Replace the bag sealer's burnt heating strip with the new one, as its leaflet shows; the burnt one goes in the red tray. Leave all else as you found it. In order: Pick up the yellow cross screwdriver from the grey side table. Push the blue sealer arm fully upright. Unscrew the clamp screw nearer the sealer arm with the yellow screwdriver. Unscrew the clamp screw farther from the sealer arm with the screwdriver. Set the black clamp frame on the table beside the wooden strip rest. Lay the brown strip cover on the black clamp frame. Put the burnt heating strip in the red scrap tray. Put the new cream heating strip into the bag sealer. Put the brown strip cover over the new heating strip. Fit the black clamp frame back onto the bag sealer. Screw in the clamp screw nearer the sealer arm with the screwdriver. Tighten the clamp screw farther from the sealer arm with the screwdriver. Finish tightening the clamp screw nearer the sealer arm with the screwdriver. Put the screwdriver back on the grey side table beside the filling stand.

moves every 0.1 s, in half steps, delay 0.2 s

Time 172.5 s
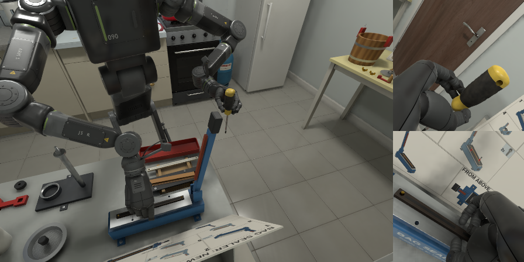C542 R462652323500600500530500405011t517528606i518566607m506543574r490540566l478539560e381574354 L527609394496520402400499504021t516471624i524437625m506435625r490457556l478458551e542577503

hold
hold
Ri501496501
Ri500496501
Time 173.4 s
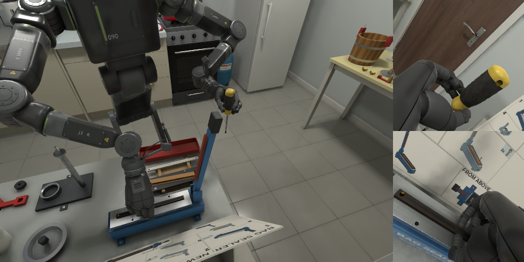C542 R462652323500600500530500405002t517535607i518559608m506543574r490540566l478539560e381574354 L527609394496520402400499504021t516471624i524437625m506435625r490457556l478458551e542577503

R498484501t500503497i501492497m500500497r500500497l501500497e498486492
R498474501t501504498i501493497m500500497r500500497
R499460503t500505498i501493497m500500497r500500497l501501497 L497496503
R496448508m500500497r500500497
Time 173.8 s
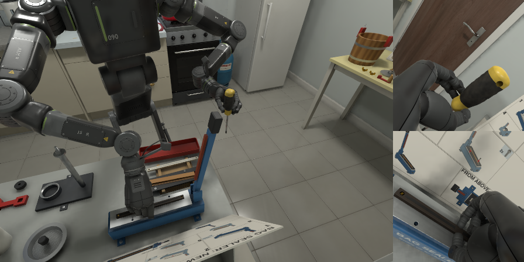C542 R462650323500600500530500405001t517535605i518558608m506544571r490540563l479539557e380572352 L527609394496521402400499504021t515471624i524437625m506435625r490457556l478458551e542577503

R487452531t501506498m500500497r500500497l500500498
R480462563m500500497r500500497l500500498
R476482596e475500502
R480494615m500500497r500501497l500501498e489510506
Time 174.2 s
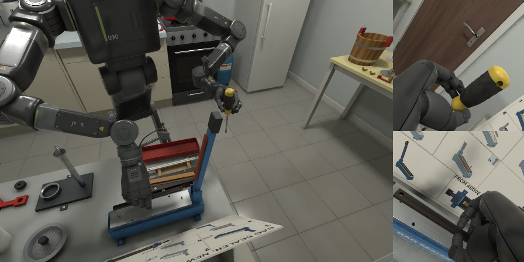C542 R460641329500600500530500405001t518535606i518558608m506544568r490540560l479540554e376569351 L527609394496521402400500504021t515471624i524437625m506435625r490457556l478458551e542577503

R491506624e511522509
R508512625500502500500m500500497l500501498
R520516624500504500500
R526516622m500501498r499501499
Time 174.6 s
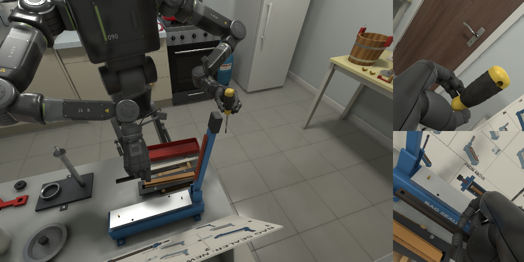C542 R459642355501600499529499404001t518535606i518558608m506544564r490541557l478541552e377573353 L526609394496520402400499504021t515471624i524437625m506435625r490457556l478458551e542577503

R528516621503504501500e569546533
R525518620e573546540
R525518620500504500500r500502499l500501499e576548547
R523522614e569550554
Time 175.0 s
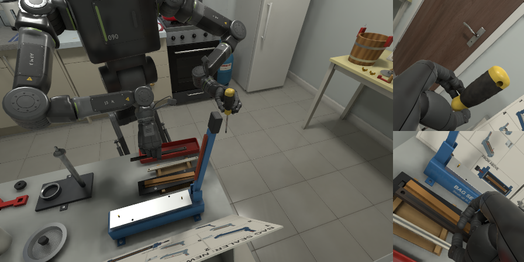C542 R463645377500600500527500404001t518535606i518558608m506545563r490542556l478541551e390583360 L527609394496520402400500504021t515471624i524437625m506435625r490457556l478458551e542577503

R517530587500502500500e551542549
R508540552e529532537
R502538520
R500528506
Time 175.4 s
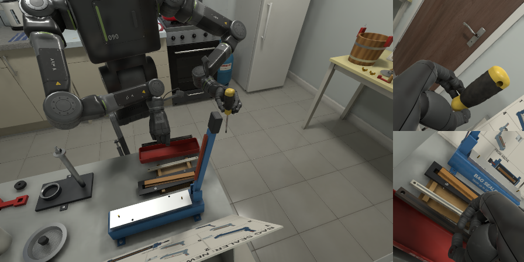C542 R467652395500600500525500403001t518535606i518558608m506545563r490543555l478542551e400591369 L527609395496520402400499504021t515471624i524437625m506435625r490457556l478458551e542577503

R498514501
hold
hold
hold
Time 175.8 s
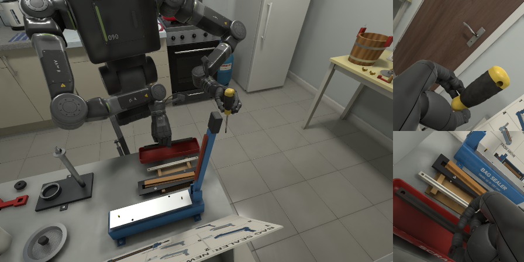C542 R467656396500600500525500403001t518535606i518558608m506545563r490543555l478542551e401593371 L527609394496520402400499504021t515471624i524437625m506435625r490457556l478458551e542577503

hold
hold
R499498496
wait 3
R497502499
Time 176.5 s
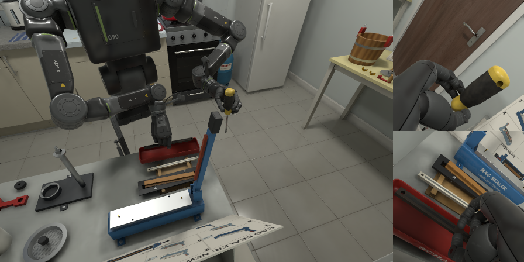C542 R467656395500600500525500403001t518535606i518558608m506545563r490543555l478542551e400593370 L527609394496520402400499504021t515471624i524437625m506435625r490457556l478458551e542577503

R497508499
R497518497499498503500
R497524497499496503500
R497522499499496503500
R496518499
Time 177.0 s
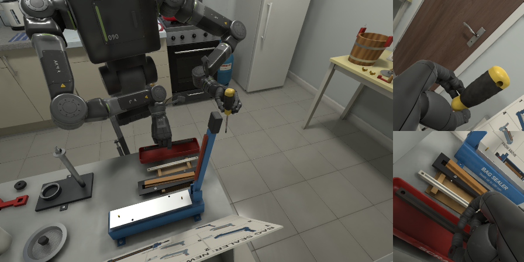C542 R467659394499600499527500404001t518535606i518558608m506545563r490543555l478542551e400594371 L527609394496520402400499504021t515471624i524437625m506435625r490457556l478458551e542577503

R498512501
R497508499
hold
hold
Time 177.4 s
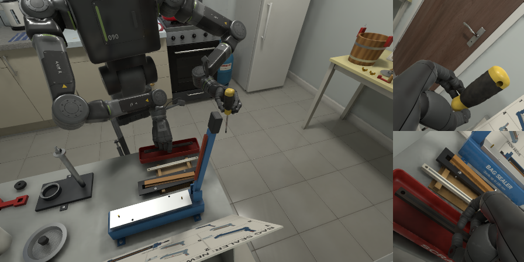C542 R467662394498600499527499404001t518535606i518558608m506545563r490543555l478542551e400595372 L527609394496520402400499504021t515471624i524437625m506435625r490457556l478458551e542577503

hold
Rt500503499i501497498
R498498501t500501500i500499500
Rt500499500i500501500
R498496501t500498500i500502500
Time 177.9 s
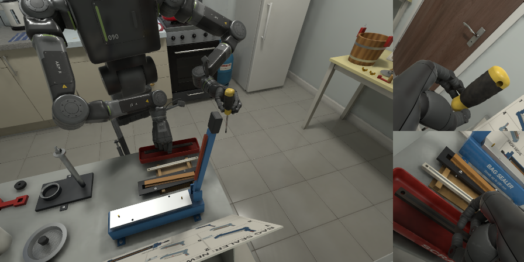C542 R467662394498600499527499404002t518534606i518558608m506545563r490543555l478542551e400595372 L527609394496520402400499504021t515471624i524437625m506435625r490457556l478458551e542577503

R498490501t500497501i500503500
R498482501t500497500i499503499m500500501e506490494
R497466499t500497500i499504500m500499505r500499502l500499501e507484487 Lt501483495i498508497m500507498
R499452498m500499506r500498506l500499504
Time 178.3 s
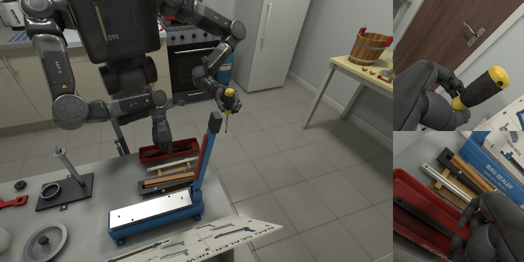C542 R467661394498600499527499404006t518532607i518561608m506545563r490543555l478542551e400594371 L527609394496520402400499504021t515471624i524437625m506435625r490457556l478458551e542577503

R499446498i500502500m500500506r500498505l501498507
R498454501m500500506r500498506
R498472501m500500505r500499505l500499502
Rm500500504r500499504l500500502
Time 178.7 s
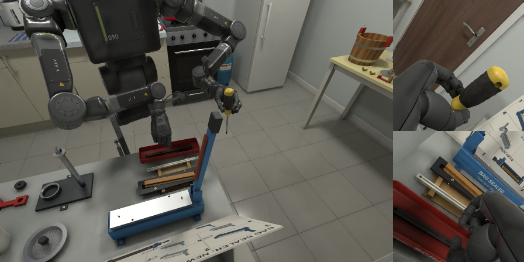C542 R467651394498600499527499404009t518530606i518564608m506544570r490541561l478540557e401591369 L527609394496520402400499504020t514471624i523437624m507435625r490457556l478458551e542577503

Rr500500502
R498498501r500500501
Rr500500501
Rt500499501i500501502m500500501l501499501
Rt500493509i499509511m499500511
Rt501480517i500524517m498514535
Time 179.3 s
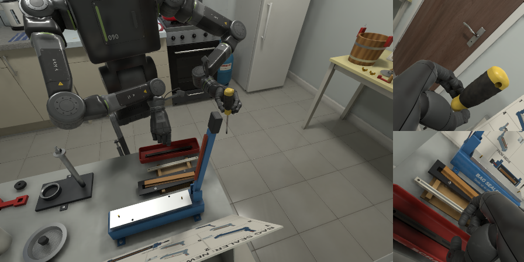C542 R467650394498600499527499404009t518530606i518564608m506544574r490540566l478540559e401591369 L527609394496520402400499504020t514471624i523437624m507435625r490457556l478458551e542577503

Rt501467516i503533514m499537547
Rt500469508i506529504m501558537
Rt498478500i506516499m502543516
Rt497489498i504506498m501526501
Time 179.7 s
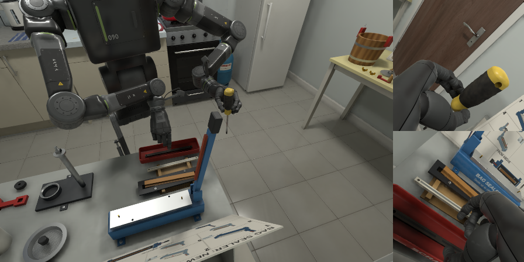C542 R467650394498600499527499404075t518499625i520600626m505578623r490540566l479539559e401591369 L527609394496520402400499504020t514471624i523437624m507435625r490457556l478458551e542577503

Rm500512499
hold
hold
hold
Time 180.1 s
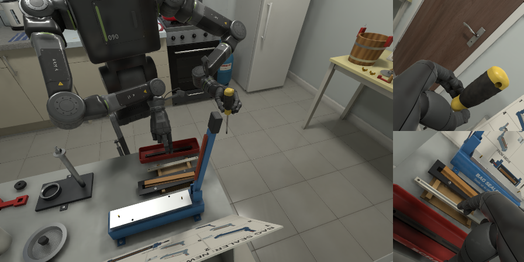C542 R467650394498600499527499404096t516488623i524602625m506605625r490540566l479539559e401591369 L527609394496520402400499504020t514471624i523437624m507435625r490457556l478458551e542577503

R501498489t499505501i500497500m500493500
R505498477t499511501i500491500m500488500
R513498456501498497500t500513501i500492499m500488500e495480483
R519500440t500513500i500495498m500488500e491474478
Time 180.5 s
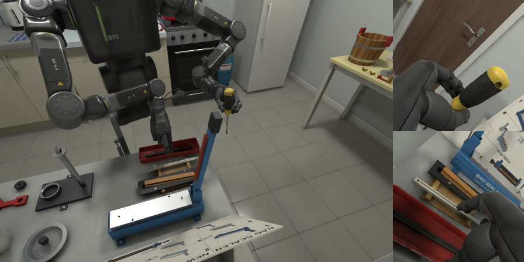C542 R468650392498600499527499404085t515495624i523594627m506598625r490540566l479539559e400590368 L527609394496520402400499504020t514471624i523437624m507435625r490457556l478458551e542577503

R523498428501496497500t500512500i500494499m500488500e490472476
R522498430t500513500i500489500m500488500e490478480
R517498447t500513500i500487500m500488500e493484485 Lt503483495i500507498m499508497
R510498465499498498500t500511500i500488500m500488500
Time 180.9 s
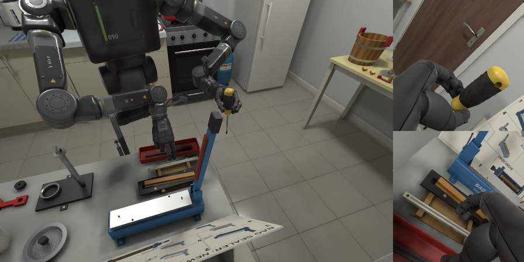C542 R472650380499600500529500404062t515509624i523587625m506585625r490540566l479539559e399585364 L527609394496520402400499504020t514471624i523437624m507435625r490457556l478458551e542577503

R503498484t500510500i500488500m500488500
Rt500509500i500488500m500488500
R498498501t500509500i500489500m500495500
Rt500508500i500495500m500495500
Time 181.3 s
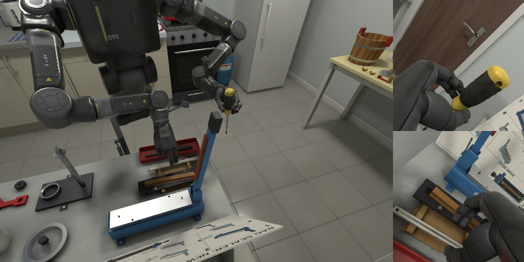C542 R474650375500600500530500405030t515523624i523569625m506568625r490540566l479539559e398584362 L527609394496520402400499504020t515471624i524437625m506435625r490457556l478458551e542577503

Rt500503500i500496500m500497500
Rt500499500i500499500m500499500
Rt500504499i500496499m500497499r500500499l500500499
R499498503t500502500i500499500m500499500r500501500l500500501
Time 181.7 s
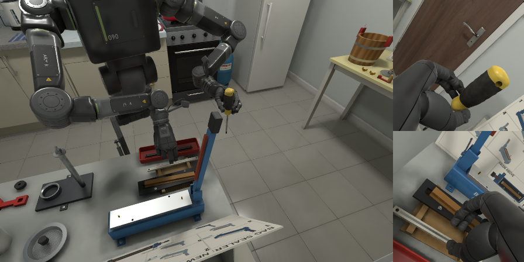C542 R474650375500600500530500405022t515528624i523564625m506565625r490540566l479539559e398584362 L527609394496520402400499504020t515471624i524437625m506435625r490457556l478458551e542577503

Rt500503500i500499500m500498500l501500500
Rt501506498i500497499m500497499r500500498l500500498
Rt500499500i500501500m501500500r500499500l500500499
Rm500501500l500500501
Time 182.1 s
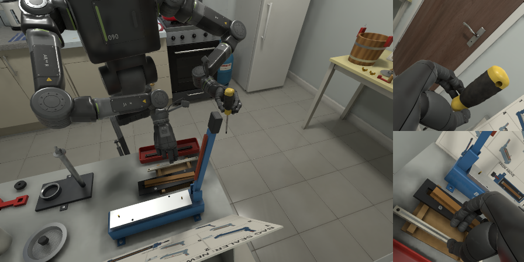C542 R474650375500600500530500405013t516533623i523561625m506562625r490540565l479539558e398584363 L527609394496520402400499504020t515471624i524437625m506435625r490457556l478458551e542577503

Rm500502501r500500501
R498508501l500500501
R497526499
R497540499500502500500
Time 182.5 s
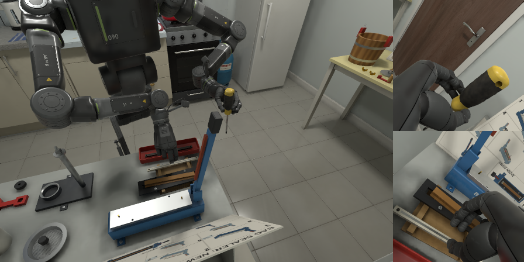C542 R474650375500600500530500405019t515530624i523564625m506564625r490540566l479539560e398584363 L527609394496520402400499504020t515471624i524437625m506435625r490457556l478458551e542577503

R499544498
R498540501
R497530499e502508508
R498518501e503502503
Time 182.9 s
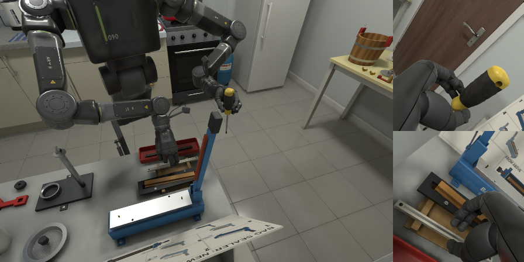C542 R474659375500600500529500404019t515529624i523564625m506564625r490540566l479539560e398588366 L527609394496520402400499504020t515471624i524437625m506435625r490457556l478458551e542577503

hold
R498500501
hold
hold
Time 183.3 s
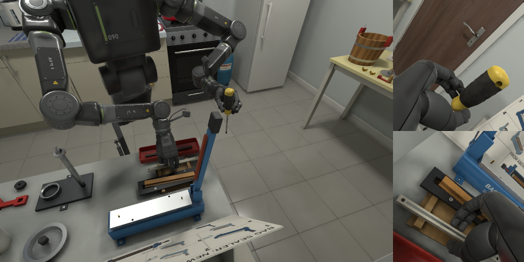C542 R474662375500600500529500404019t515529624i523564625m506564625r490540566l479539560e399588366 L527609394496520402400499504020t515471624i524437625m506435625r490457556l478458551e542577503

Rt500505500i500496500m500495500
R498498501501500497500
R498498501500500500500i500495500m500495500
Rt500504500i500495500m500494500
Rt500504500i500495500
R497498499501500497500t500501500i500499500m500499499
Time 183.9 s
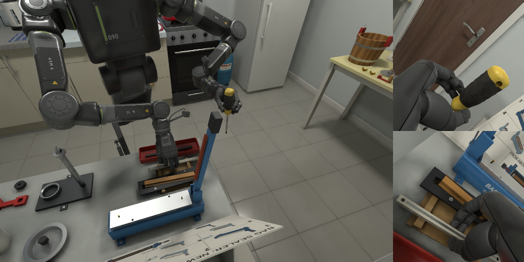C542 R474661375500600500529500404010t515534624i524559625m506559626r490540566l479539560e399588366 L527609394496520402400499504020t515471624i524437625m506435625r490457556l478458551e542577503

Rt500505498i499499499m500498498r500500499l500500499
R498498501500500500500t501510496i499497498m500496497r500500497l501500497
R498496501t501512496i499495498m500494497
R498492501r500500497l501501497
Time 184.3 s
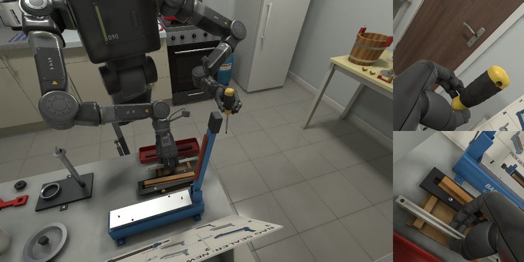C542 R474661375501600500529500404009t515534624i523558625m506558625r490540565l478539559e398588366 L527609394496520402400499504020t515471624i524437625m506435625r490457556l478458551e542577503

R498486501r500500497l501500497
R497476499r500500497l500500498
R497458497r500500497l500500498
R495442491
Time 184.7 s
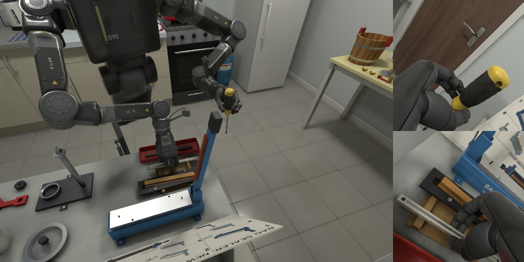C542 R474659375500600500530500404008t515535624i523558625m507558625r490540561l479539555e398588365 L527609394496520402400499504020t515471624i524437625m506435625r490457556l478458551e542577503

R484440463r500501497l500501498e479462467
R469448430
R459462402
R454472393r499501499l500501498
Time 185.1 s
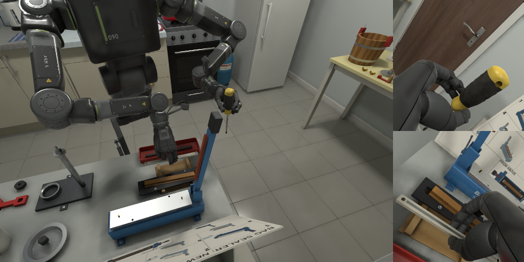C542 R471649368500600500529499404008t515535624i523558625m507558625r491540558l479540553e394581359 L527609394496520402400499504020t515471624i524437625m506435625r490457556l478458551e542577503

R452478387503498501500e433456469
R454478387e437454474
R462480392r500501499e452460480
R473482402e467470487
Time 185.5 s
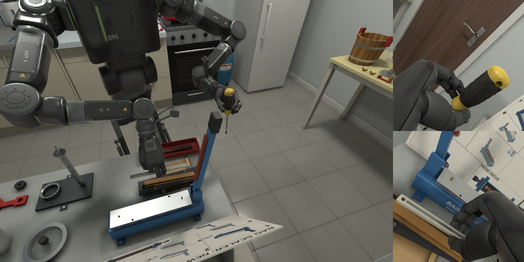C542 R464644349500600501530501405008t515535624i523558625m507558625r490541557l478541551e381573353 L527609394496520402400500504020t515471624i524437625m506435625r490457556l478458551e542577503

R492488416e489482493
R506492431e505488496
R511498455
R506498473
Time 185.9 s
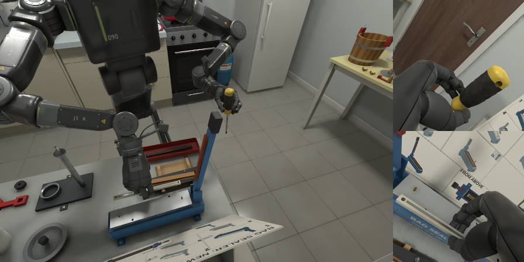C542 R460642330500600501530501405008t515535624i523558625m507558625r490542556l478541551e377568351 L527609394496520402400500504020t515471624i524437625m506435625r490457556l478458551e542577503

hold
hold
R498498501
hold
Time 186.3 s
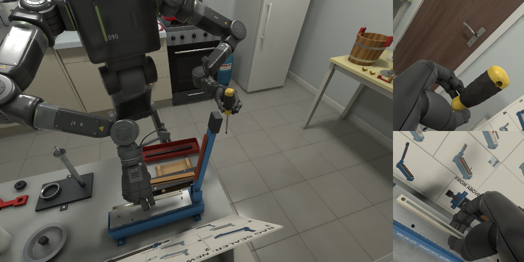C542 R462642325499600501530501405008t515535624i523558625m507558625r490542556l478541551e379568351 L527609394496520402400499504020t515471624i524437625m506435625r490457556l478458551e542577503

hold
R500502500
R500506500497500499500
R499510498497498499500
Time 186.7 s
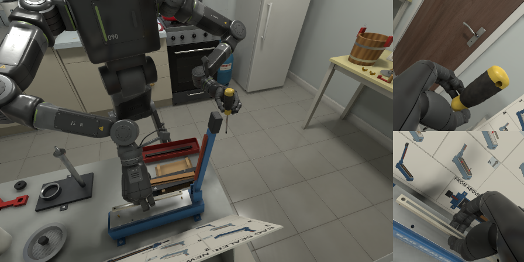C542 R462642324500600501530501405008t515535624i523558625m507558625r490542556l478541551e379568351 L527609394496521402400499504020t515471624i524437625m506435625r490457556l478458551e542577503

R499510498
hold
hold
hold
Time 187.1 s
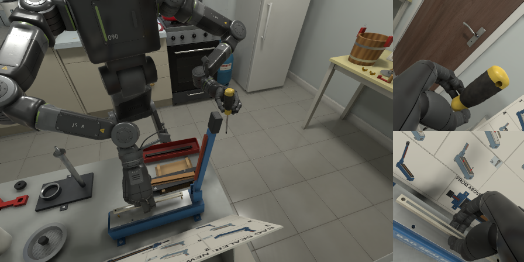C542 R462644324500600500531500405008t515535624i523558625m507558625r490542556l478541551e379570352 L527609394496520402400499504020t515471624i524437625m506435625r490457556l478458551e542577503

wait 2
R498500501
R499504498498500501500
R499506498
hold
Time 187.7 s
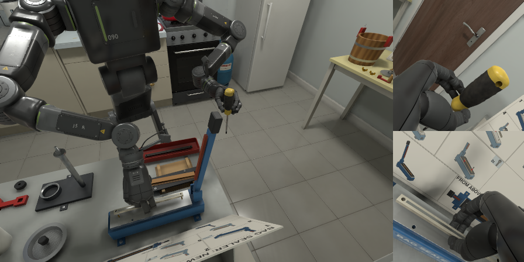C542 R462645324500600499531499405008t515535624i523558625m507558625r490542556l478541551e379570352 L527609394496520402400499504020t515471624i524437625m506435625r490457556l478458551e542577503

R497502499
R497502499
hold
R498500501
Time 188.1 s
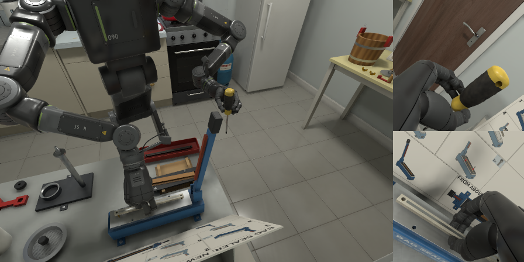C542 R463646323500600499531499405008t515535624i523558625m507558625r490542556l478541551e380570352 L527609394496520402400499504020t515471624i524437625m506435625r490457556l478458551e542577503

R499500503
R499502503 Lt501483495m500508497
R497502503
R497502503
hold
